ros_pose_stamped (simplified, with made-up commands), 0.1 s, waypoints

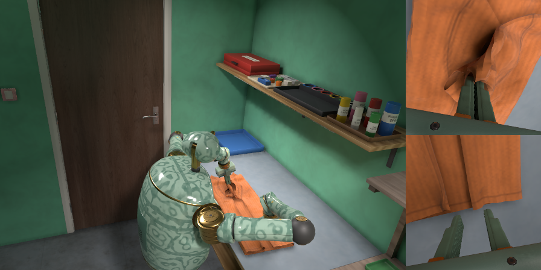R 456 -132 88, 22 0 -97, 97 1 22, 32. L 446 349 83, 27 0 -96, 96 1 27, 2. Base. Camera -287 -1055 1107, 33 85 -42, 94 -34 5
right_pose: {position: {x: 0.4559, y: -0.1317, z: 0.0877}, orientation: {x: 0.699, y: 0.706, z: 0.080, w: 0.080}}
right_gripper: {position: 0.0319}
left_pose: {position: {x: 0.4459, y: 0.3493, z: 0.0831}, orientation: {x: 0.698, y: 0.703, z: 0.097, w: 0.097}}
left_gripper: {position: 0.0020}
base: {forward: 0.0000, left: 0.0000, turn_left: 0.000}

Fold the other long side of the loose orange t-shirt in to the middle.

right_pose: {position: {x: 0.4558, y: -0.1318, z: 0.0875}, orientation: {x: 0.699, y: 0.706, z: 0.080, w: 0.080}}
left_pose: {position: {x: 0.4298, y: 0.3572, z: 0.0721}, orientation: {x: 0.693, y: 0.698, z: 0.126, w: 0.124}}
left_gripper: {position: 0.0039}
base: {forward: 0.0006, left: 0.0008, turn_left: 0.000}
